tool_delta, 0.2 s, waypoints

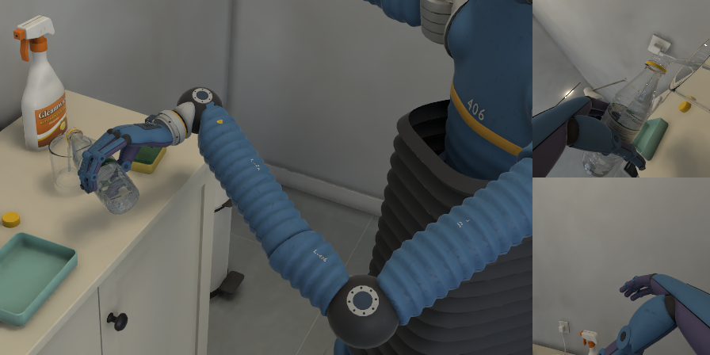R -100 458 1531, -61 49 -62, -79 -38 48, 116, tips 15 -27 139, 23 111 142, 6 111 142, -11 111 137. L -218 861 1119, -42 69 -58, 58 70 41, 50, tips 15 -7 146, 22 -72 142, 6 -73 143, -11 -82 138. Camera 953, 5 59 81, 100 -8 0

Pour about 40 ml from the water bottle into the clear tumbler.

R500500500500500500500 L500500499500500500485t501477501i499521495m500510496r500506499
